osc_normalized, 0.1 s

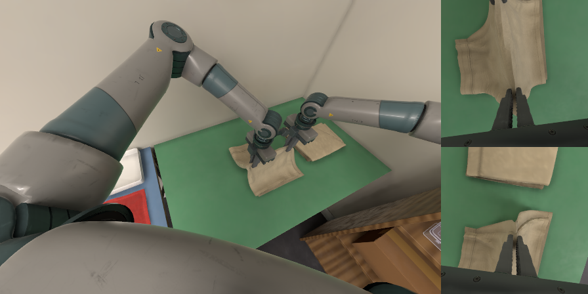R 612 -192 141, 2 0 -100, -76 -64 -2, 8. L 487 -45 139, 2 0 -100, -77 -64 -2, 8. Base. Head 14 54. Camera 128 16 740, 56 14 -82, 25 -97 0

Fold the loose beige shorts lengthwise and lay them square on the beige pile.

[0.007, 0.007, 0.067, 0.000, 0.000, 0.000, 0.92, 0.011, 0.003, 0.067, 0.002, -0.009, 0.001, 0.87, 0.000, 0.000, 0.000, 0.000, 0.000]
